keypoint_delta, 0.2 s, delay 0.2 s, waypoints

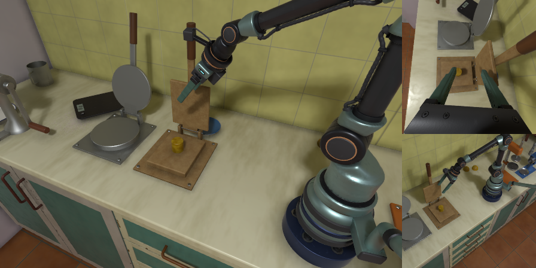R -30 333 603, -45 81 38, 53 -10 84, 61. Camera 580, 1 63 78, 100 -2 0

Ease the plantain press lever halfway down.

R519417543501499508507499504
